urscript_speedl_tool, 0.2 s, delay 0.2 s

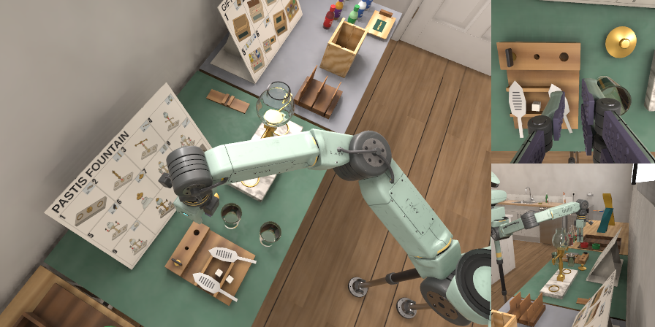R -73 771 237, 0 100 0, 48 0 88, 16. Base. Camera 961, 4 90 44, 100 -4 0

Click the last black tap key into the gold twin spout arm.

speedl(in_tool([0.028, -0.171, 0.136, 0.00, 0.00, 0.00]), a=5)
rq_move(221)
set_base([0.000, 0.000, 0.00])
